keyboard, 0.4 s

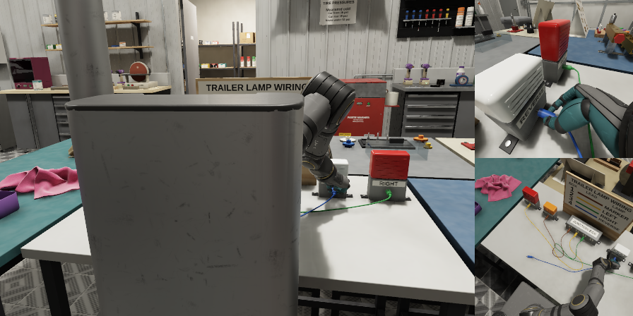R 299 424 1023, -4 75 66, 96 21 -18, 1, tips 13 30 104, 14 51 105, 5 37 54. Base. Camera 463, -1 29 96, 100 3 0

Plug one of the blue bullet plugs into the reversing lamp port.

> r2 w3 k2 l8 x1 middle 0 0 -1
